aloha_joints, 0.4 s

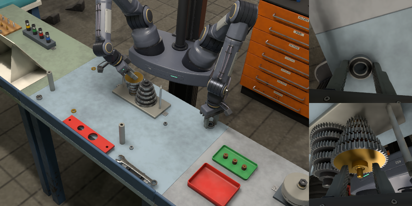R joints -7 34 -2 108 12 64 46, 344 -82 133, -44 43 -79, -69 -72 0, 40. L joints 17 31 -8 120 -35 25 -116, 360 331 13, 0 0 -100, 83 -56 0, 40. Torso joints 575. Base. Camera 1572 600 1246, -67 -31 -68, -44 90 3
[0.296, 0.545, -0.141, 2.094, -0.618, 0.435, -2.023, 0.37, -0.121, 0.599, -0.030, 1.881, 0.211, 1.122, 0.808, 0.36, 0.575, 0.000, 0.000, 0.000]

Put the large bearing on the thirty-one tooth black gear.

[0.247, 0.408, -0.081, 2.154, -0.601, 0.549, -2.057, 0.28, -0.091, 0.587, -0.062, 1.773, 0.166, 1.216, 0.795, 0.41, 0.575, 0.000, 0.000, 0.000]
